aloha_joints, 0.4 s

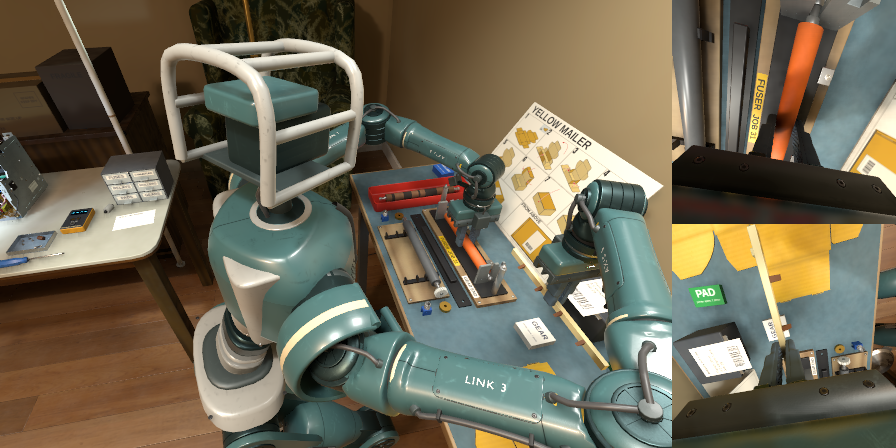R joints 122 49 -106 101 -68 95 -29, 445 -238 157, 0 -1 -100, -98 21 -1, 7. L joints 101 16 -100 83 -79 85 -36, 491 34 39, 0 0 -100, 98 -20 0, 23. Torso joints 244. Base. Camera -46 -460 679, 26 71 -66, 93 -37 -3
[1.758, 0.286, -1.742, 1.453, -1.380, 1.480, -0.630, 0.21, 2.135, 0.860, -1.849, 1.756, -1.195, 1.663, -0.503, 0.06, 0.244, 0.000, 0.000, 0.000]

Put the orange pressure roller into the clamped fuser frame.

[1.756, 0.286, -1.743, 1.453, -1.382, 1.478, -0.629, 0.35, 2.136, 0.860, -1.849, 1.755, -1.195, 1.663, -0.503, 0.00, 0.244, 0.000, 0.000, 0.000]
